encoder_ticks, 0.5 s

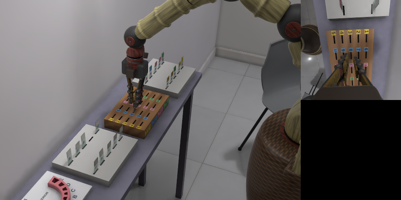R joints -16 32 26 76 0 46 -92, 667 178 101, 0 0 -100, 95 31 0, 16. Torso joints 282. Base. Camera -284 1226 1083, 52 -63 -57, -76 -65 3
1871,2407,2343,2918,2046,2570,1001,16,282,0,0,2048

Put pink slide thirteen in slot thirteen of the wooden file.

1858,2378,2332,2927,2045,2600,1013,16,282,0,0,2048
